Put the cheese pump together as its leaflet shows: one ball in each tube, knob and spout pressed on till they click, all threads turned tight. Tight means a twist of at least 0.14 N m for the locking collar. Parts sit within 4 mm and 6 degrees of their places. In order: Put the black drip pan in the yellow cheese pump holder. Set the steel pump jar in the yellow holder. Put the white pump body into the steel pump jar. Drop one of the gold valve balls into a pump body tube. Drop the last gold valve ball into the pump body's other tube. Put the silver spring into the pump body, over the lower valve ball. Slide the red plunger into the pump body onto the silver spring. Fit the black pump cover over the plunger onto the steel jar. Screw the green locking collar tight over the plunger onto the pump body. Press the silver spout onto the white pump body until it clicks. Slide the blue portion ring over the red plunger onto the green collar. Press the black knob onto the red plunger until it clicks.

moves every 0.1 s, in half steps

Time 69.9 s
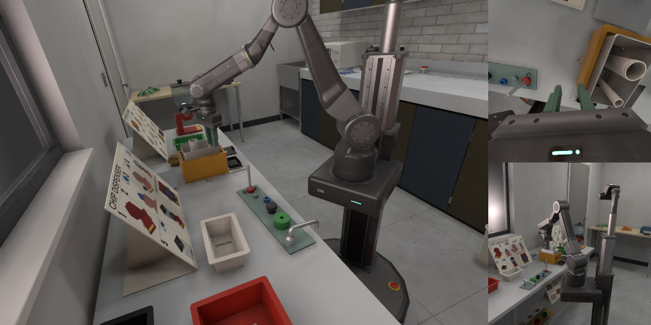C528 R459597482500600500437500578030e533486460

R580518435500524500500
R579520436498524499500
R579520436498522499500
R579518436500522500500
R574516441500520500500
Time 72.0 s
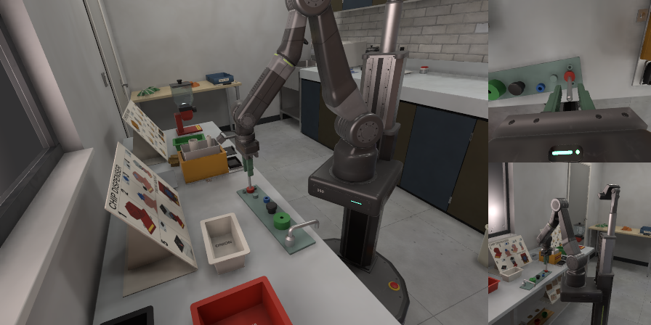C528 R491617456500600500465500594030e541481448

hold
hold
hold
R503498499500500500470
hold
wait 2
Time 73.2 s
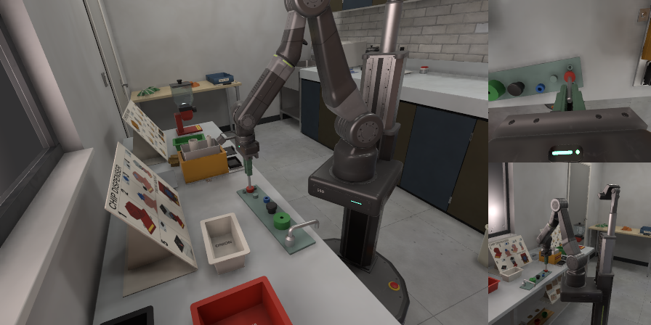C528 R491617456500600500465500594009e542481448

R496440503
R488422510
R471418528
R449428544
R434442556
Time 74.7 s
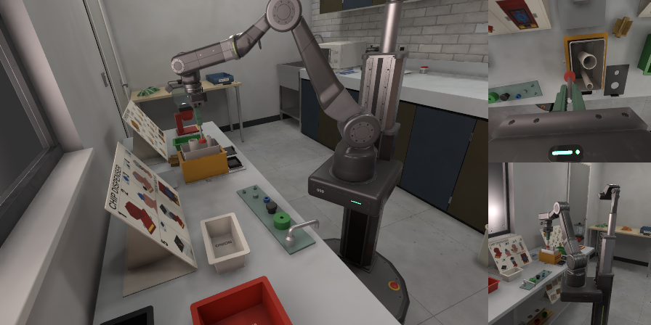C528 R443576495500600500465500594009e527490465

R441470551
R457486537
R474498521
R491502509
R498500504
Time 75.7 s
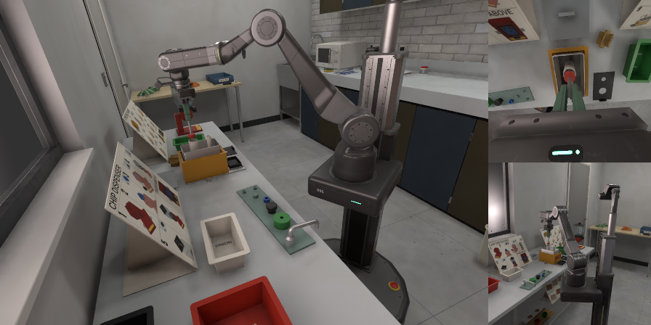C528 R433575504500600500465500594009e517498469

R503520499
R503520499
R503524499
R503534499
R503542499
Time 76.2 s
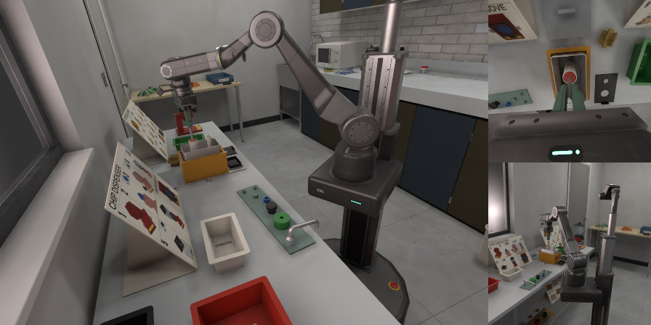C528 R433582504500600500465500594009e516499470

R503540499
R503530499
R502516501
R503506499500500500521
R503500499
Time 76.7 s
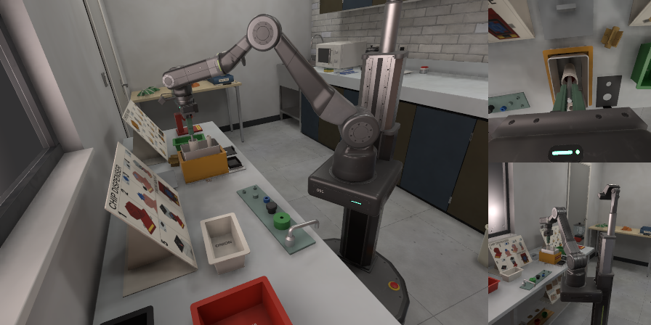C528 R433589504500600500465500594009e514500470

hold
hold
hold
hold
R503480499
R503460499
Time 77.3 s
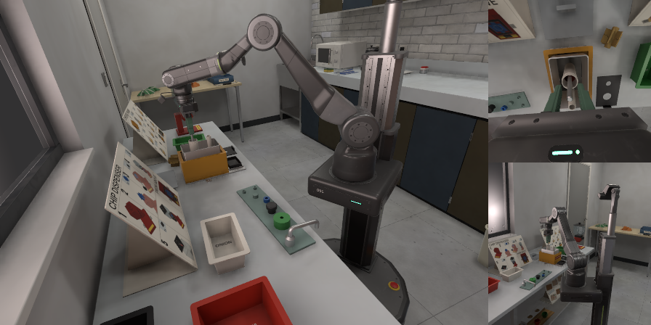C528 R433587504500600500465500594030e515500470

R504432502
R505422507500504500500
R522448533500524496500
R539492562503544490500
R546534579502554487500
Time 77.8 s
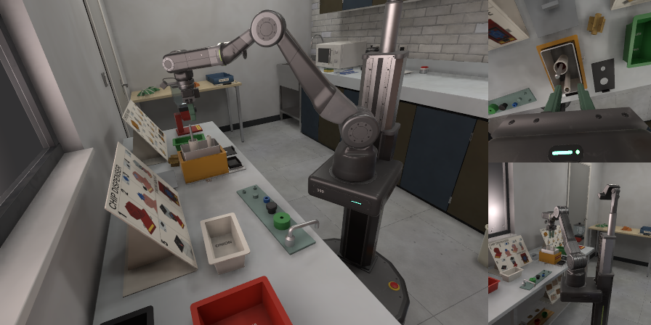C528 R438577513504600501486500599030e518498473

R548556580501556489500
R548564578499556488500
R549564576499554488500
R547564575498554490500
R546564574498554490500
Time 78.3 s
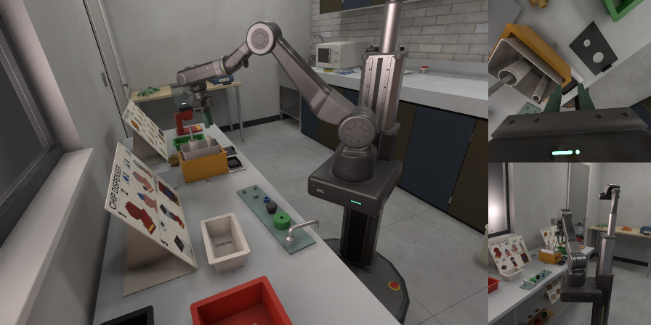C528 R450594533513599494536500593030e515505485

R546564574496554491500
R546564574494554490500
R546564574493556492500
R544564573493556492500
R542564572493554492500
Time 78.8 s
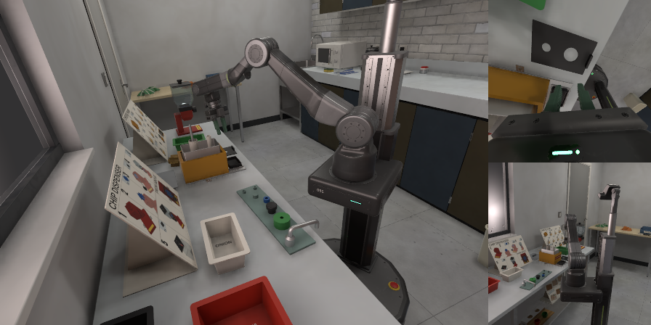C528 R461612554516597480577500563030e513516503

R541566570492552494500
R537566561493546496500
R528564547495536497500
R515552528496522498500
R508538511498510499500
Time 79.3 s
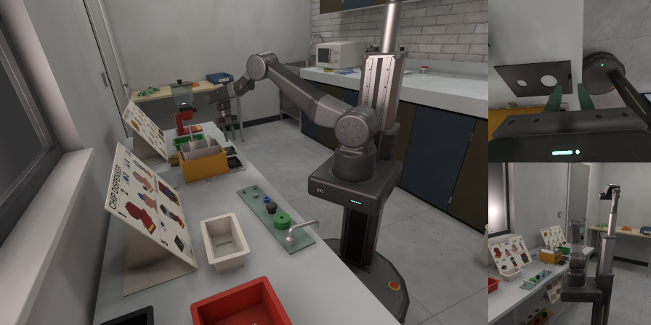C528 R468628567511595470594500535030e514530518

R504518502
hold
R499500497502500501500
hold
R501498498
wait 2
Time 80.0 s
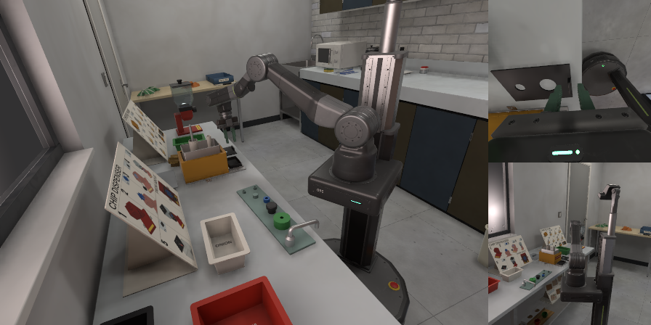C528 R468629567510595471594500534030e514531518

R502514492
R504530487
R505536485
R504530488
R502518492
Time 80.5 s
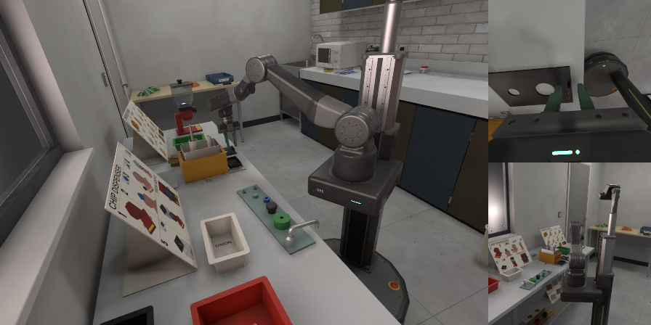C528 R469636565510595471594500534030e513533518

hold
hold
hold
R501498498500500500470
hold
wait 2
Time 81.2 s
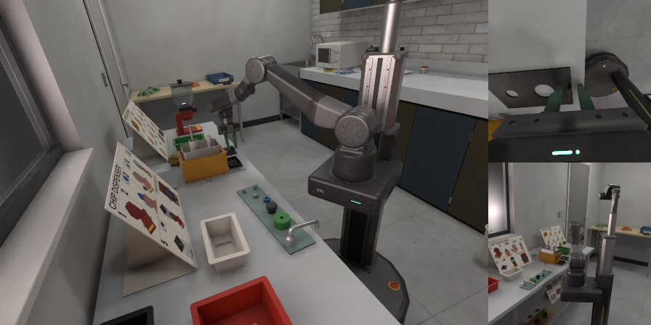C528 R469637564510595471594500534022e512533518

hold
hold
R501496498
R501480498
R501458498
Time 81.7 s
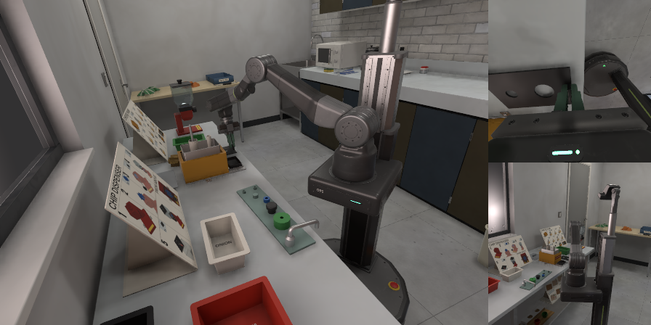C528 R469634564511595471594500534006e513532518

R501430498
R501408498
R501392498
R501388498
R498386495500496500500
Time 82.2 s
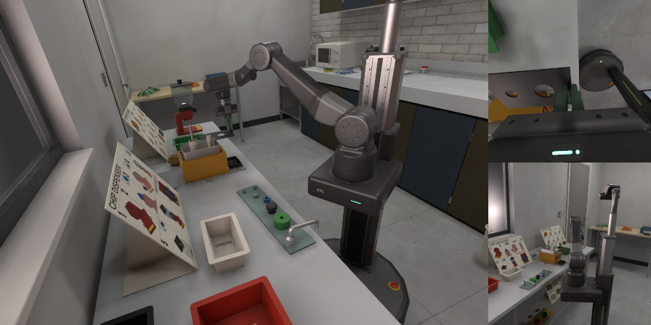C528 R469609564510595471594500534006e518521514

R495386488500488500500
R487396476500470500500
R479410461498452499500
R471436450498438499500
R469460446500430500500
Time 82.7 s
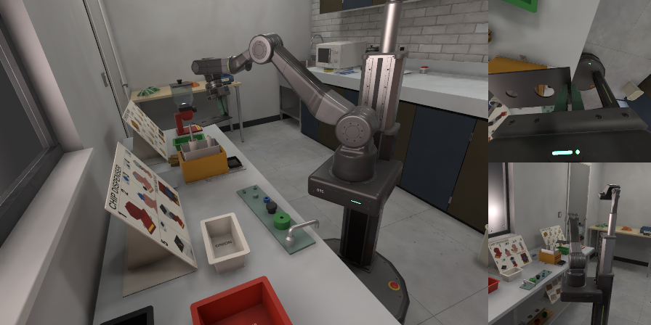C528 R464586556521595477573500568006e517514506

R467472445500428500500
R467474445500428500500
R466478447500428500500
R466478447500428500500
R466478447500430500500
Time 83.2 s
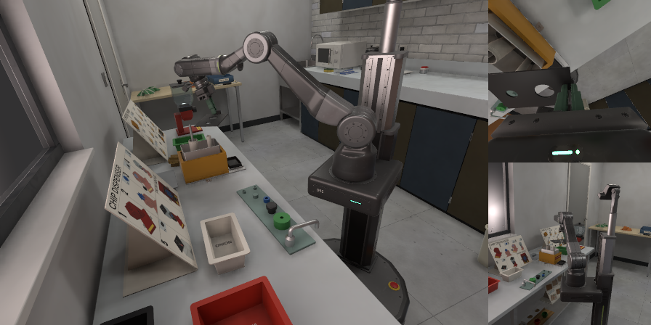C528 R455580542531595495515500599006e512511493

R466476447499430502500
R463476448499428502500
R463478448500428500500
R461478447500428500500
R461476447500428500500
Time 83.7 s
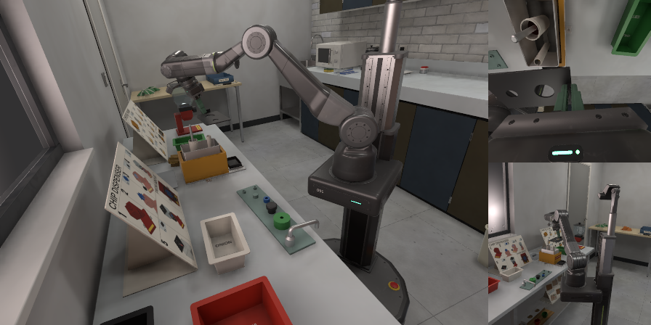C528 R444574528527595515450500587006e510507479

R461476447500430500500
R461478447500430500500
R461478447499428502500
R461476447499428502500
R461474445500428500500
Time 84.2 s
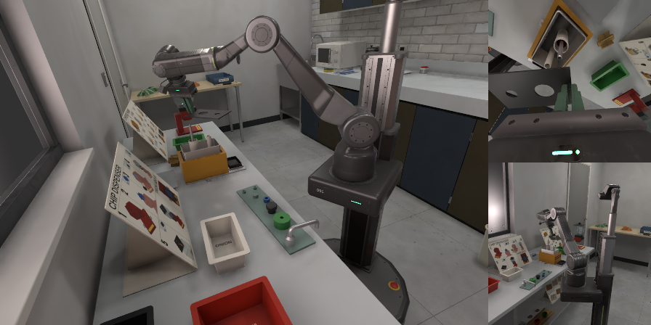C528 R433569514511595529407500538006e513501468

R461478445500428500500
R461484445500428500500
R461496445500430500500
R465534449500438500500
R471570459499448502500
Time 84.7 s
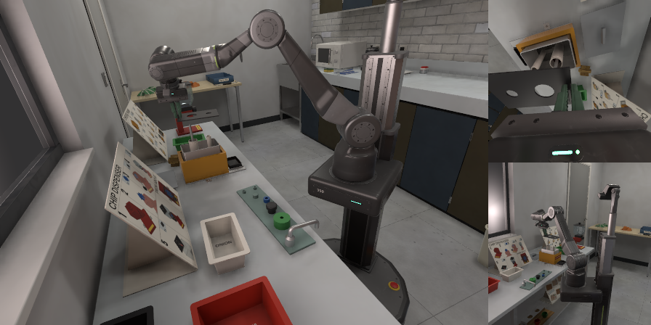C528 R423572500493595530403500477006e515498461

R484590474499466502500
R494588486500484500500
R500568496
R503544499
R504520500
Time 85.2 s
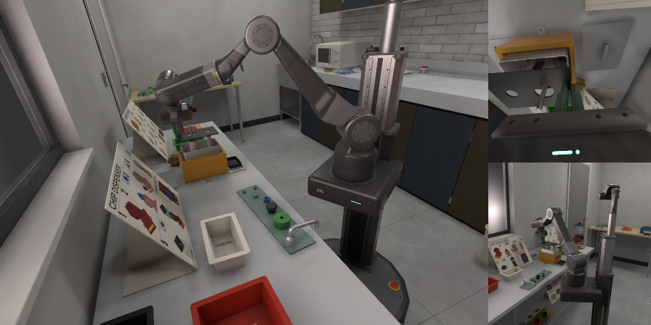C528 R421590497489595529406500466006e512502460

hold
hold
R503498499500498500500
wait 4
R504496502
hold
